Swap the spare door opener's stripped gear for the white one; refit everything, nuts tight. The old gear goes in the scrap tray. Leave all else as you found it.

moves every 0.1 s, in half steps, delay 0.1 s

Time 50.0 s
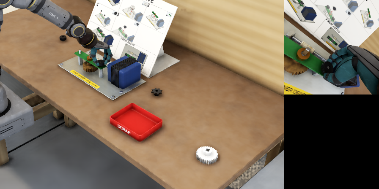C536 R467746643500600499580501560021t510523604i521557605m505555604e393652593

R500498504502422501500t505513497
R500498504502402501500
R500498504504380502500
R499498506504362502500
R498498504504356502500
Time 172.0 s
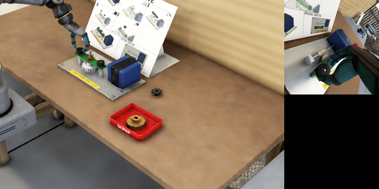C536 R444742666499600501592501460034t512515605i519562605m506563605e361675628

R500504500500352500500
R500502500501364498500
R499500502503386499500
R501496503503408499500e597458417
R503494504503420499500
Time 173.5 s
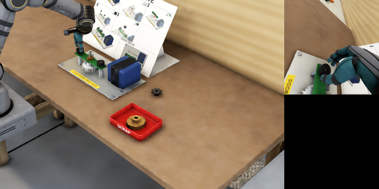C536 R444743667501600500459500591035t513516605i520562605m506563605e402657599

R499504497500352500500
R499506497499354502500t500501500i500499500
R499510497500354500500t500506500i500495500m500496500
R499514497498354499500
R499514497498384499500t500505500i500495500m500496500
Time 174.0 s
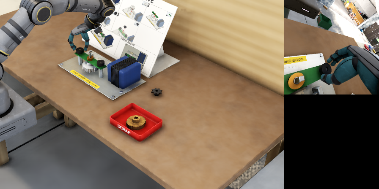C536 R444744667500600501400500507030t513518605i520560605m506561605e417675611

R500508500497430501500t500499500i500495500m500496500
Rt500499500i500495500m500496500
Ri499500500m500496501
R501500498501530498500t500506499i499497499m499500500
R503502499501576498500t501513497i499495498m499498498
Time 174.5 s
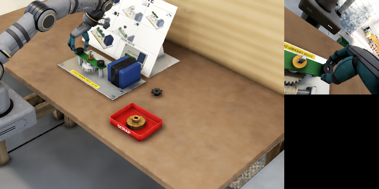C536 R443745666499600500406499466026t513518605i520557606m506557606e418685619

R503500499500620500500t501516496i499492498m499495497
R502498501499640502500t502513497i499493498m500495498e477412434
R502498501499646502500
R503498499500646500500t502514497i499492498m500495499
R503498499500646500500t502515496i498491498m500495498
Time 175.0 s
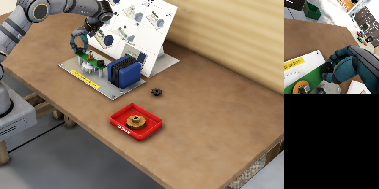C536 R444745667500600500414500551023t513521604i521556605m505556604e416671609

R503498499500648500500t502516496m500495498
R504498497500648500500
R504500497500646500500
R504500497501630498500
R504500497501606498500
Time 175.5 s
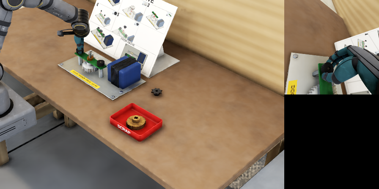C536 R444745666499600500504500600023t512521604i520556605m505556604e400656597

R504500497501586498500
R504500497500574500500
R502500496500572500500
R501502498500572500500
R501502498500574500500e420512556
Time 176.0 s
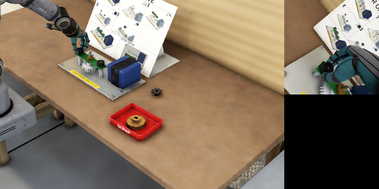C536 R444745666499600500562500579023t513522604i520557606m505557604e388652597

R503500499500574500500
R504502497498588499500
R504500497498610499500e381572601
R504498497498632499500
R504498497498644499500
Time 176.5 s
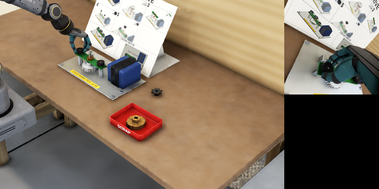C536 R444745666499600500597501525023t514521604i520557606m505556604e369658612

R501500498498648499500
R501500498498648499500
R499502497498648499500
R499502497499648502500
R499502497498648504500
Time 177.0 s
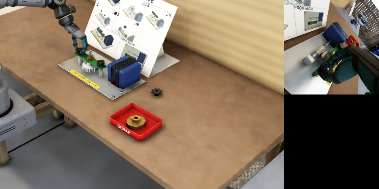C536 R444745666501600501569500427023t512521605i520556606m505556604e362681632

R499502497500648504500
R499502497498622504500
R499500497500576504500
R499500497500534504500
hold
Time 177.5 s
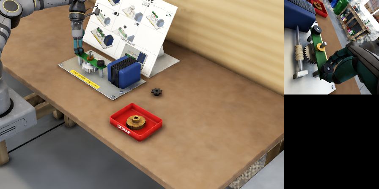C536 R444745666502600500490500400023t511521604i520556606m505556604e385694639

hold
hold
Rt502508498i499496499m500498499
R499496497501492503500t499500500i500499500m500500501
R502492496501452503500t500499500i500501500m500501500
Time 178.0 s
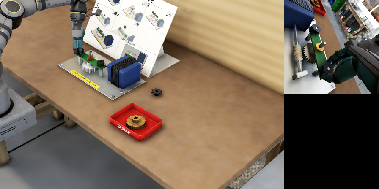C536 R443745666500600500488500401024t512520605i520556606m505556604e387694639

R502490496500406500500t500499500i500502500m500502500e406464495
R502486496501370498500t500499500i500503500m500503500e372446482
R499486497501356498500t500498500i500503500m500503500
R502488496498352499500t500497500i500505500m500504501
R502494496498352499500
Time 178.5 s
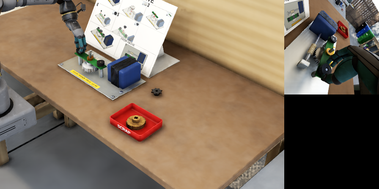C536 R444743666499600501558501419030t512517605i520560606m505560605e369686636

R504498497499352497500t501499500
R503500499501352498500
R503502499501352498500
R500504500500356500500
R500502500501378498500m500501500
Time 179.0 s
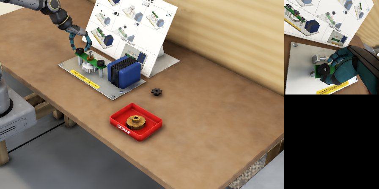C536 R444743666499600499599501513034t513516605i520563606m505562605e361665619

R502498501503404499500
R501494503503424499500e583466430
R504494502503434499500
R502494501502434501500
R504494500502432501500
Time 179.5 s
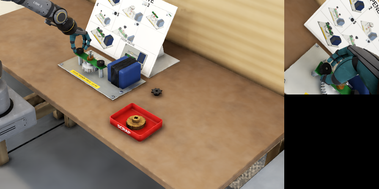C536 R444744666500600499570501572035t513516605i520563606m505563605e381652601

R502494501502428501500
R503494504504426500500e545506487
R501496503504412502500
R502498505502390501500
R501498503502368501500
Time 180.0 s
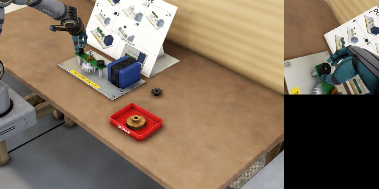C536 R444743666500600499521501598035t513516605i520563606m505563605e393652595

R501500503502358501500
R501500498501354503500
R501502498499352502500
R501504498499352502500
R501506498499354502500
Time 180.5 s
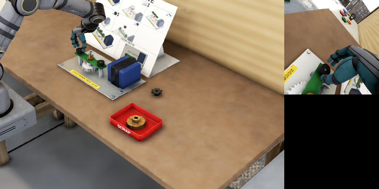C536 R444743667501600500426500567035t513516605i520563606m505563605e409663603

R499510497500354500500t500506500i500494500m500495500
R500514496498354499500
R499514497498380499500t500506500i500493500m500495500
R499510497497426501500t500501500i500493500m500494500
Ri500498500m500495500
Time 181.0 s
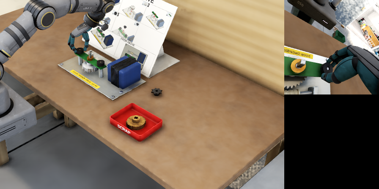C536 R444745667500600501404500474026t513520605i520558606m505558606e418682617

R501502498498492499500
R503502499498524499500t500509498i499495498m500499499
R503500499498570499500t501516496i499492498m500496498e497458471
R503500499500614500500t501520495i498489497m500494497
R503500499500638500500t502516496i498491498
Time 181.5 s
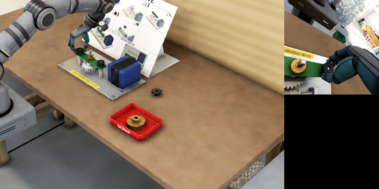C536 R443746666500600500401500487023t512521604i521556606m505556605e418683617

R503500499500646500500t503517495i498490497m500493497
R503498499500648500500
R503498499500648500500
R503498499502648501500
R504500497500646500500
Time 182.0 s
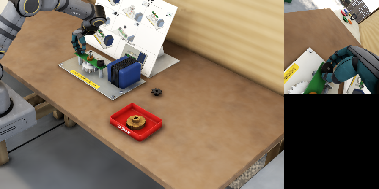C536 R444746667500600500441500581022t513521604i520556606m505555605e411664604

R504500497500646500500
R504500497500632500500
R502498496501610498500
R502500496500588500500
R502500496498576499500
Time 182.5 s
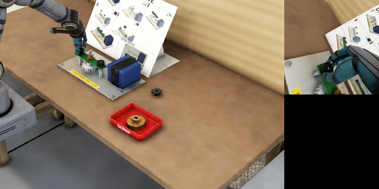C536 R444746666499600500534500594022t513521604i521557606m505556605e395653596

R502502496498572499500
R501502498498572499500
R501502498498572499500e417514556
R501500498498572499500
R504502497496586498500
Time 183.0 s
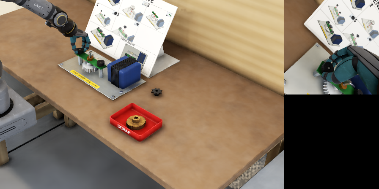C536 R444746666498600501577501563022t513522604i521557606m505556605e382652602

R504500497496610498500
R502498496496630498500e378608615
R501498498497642496500
R501498498497646496500
R501498498496648498500
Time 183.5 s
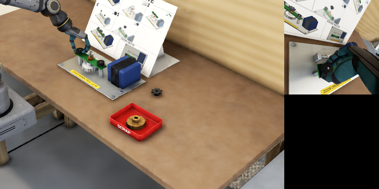C536 R444746666499600502598502483022t514521604i521556606m505555604e360668622

R500500500496648500500
R501500498495646502500
R500500500496646503500
R498500499496646503500
R499500497496622503500
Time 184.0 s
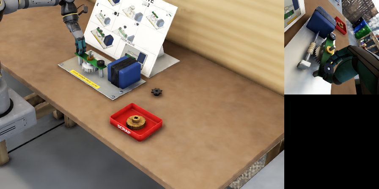C536 R444746666501600502531501405022t509521604i521555605m505556605e371689638

R499498497496576503500t509517496
hold
R499498497t513517496
hold
Rt515517495i497490497
